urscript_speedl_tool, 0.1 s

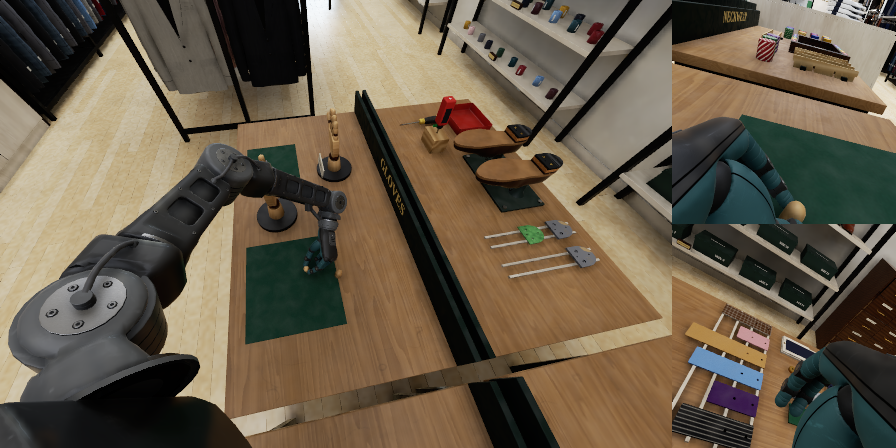R 484 398 -280, 0 100 1, 100 0 -6, 56, tips 15 11 124, 24 82 125, 6 82 125, -10 41 66. L -86 733 325, -62 68 -39, -53 0 85, 5, tips 16 -32 124, 16 -58 126, 7 -45 63, -10 -42 56. Base. Head 53 56. Camera 1502, 0 83 56, 100 0 0

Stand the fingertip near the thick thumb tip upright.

speedl(in_tool([0.000, 0.000, 0.000, 0.00, 0.00, 0.00]), a=5) # right
rq_move(107) # right
set_thumb([0.000, 0.000, 0.000]) # right
set_index([0.000, 0.000, 0.000]) # right
set_middle([0.000, 0.000, 0.000]) # right
set_ring([0.000, 0.000, 0.000]) # right
speedl(in_tool([-0.005, -0.006, 0.002, 0.03, 0.40, -0.04]), a=5) # left
rq_move(255) # left
set_thumb([0.000, 0.000, 0.000]) # left
set_index([0.000, 0.000, 0.000]) # left
set_middle([0.000, 0.000, 0.000]) # left
set_ring([0.000, 0.000, 0.000]) # left
set_base([0.000, 0.000, 0.00])
set_head([0.00, 0.00])
